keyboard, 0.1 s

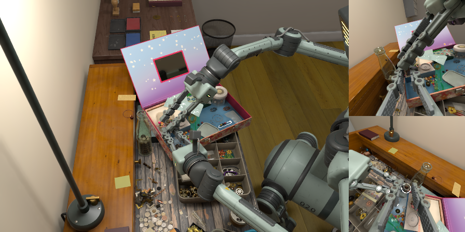R -8 694 600, -65 67 -37, -50 0 87, 26. L -6 729 585, -40 27 87, 91 0 42, 15. Camera 856, 1 75 67, 100 -1 0

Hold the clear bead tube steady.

R> z10 L> x5
